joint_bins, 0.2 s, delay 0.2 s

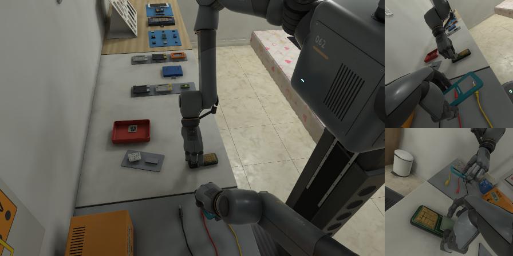R joints 71 69 -128 116 46 2 4, 380 -174 23, 0 0 -100, 15 99 0, 16, tips 17 23 108, 26 67 109, 6 44 65, -13 42 58. L joints 59 63 -104 123 33 -22 28, 395 53 78, -1 0 -100, -30 95 0, 43, tips 17 -17 123, 26 -76 125, 6 -76 124, -14 -43 57. Torso joints 763. Base. Camera 555 400 783, -19 -68 -70, -97 25 2

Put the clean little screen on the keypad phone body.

123 127 131 125 127 128 127 3 128 128 128 128 128 128 128 128 128 128 128 128 128 128 128 128 128 128 128 73 128 128 128 128 128 128 128 128 128 128 128 128 128 128 128 128
